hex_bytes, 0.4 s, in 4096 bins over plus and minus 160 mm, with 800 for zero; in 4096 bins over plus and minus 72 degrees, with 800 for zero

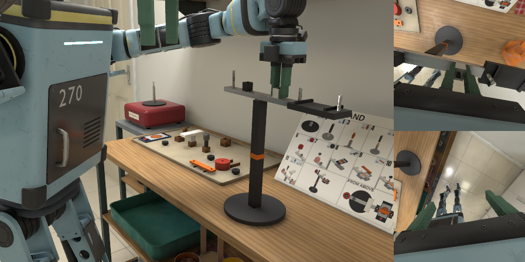R -58 3 567, 0 100 0, -22 0 -98, 110. L 205 136 834, 1 100 1, 51 1 -86, 20. Base. Camera 498, 0 27 96, 100 0 0

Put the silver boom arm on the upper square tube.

8008008008008008000007FD7FF86A800800800FF4800800800
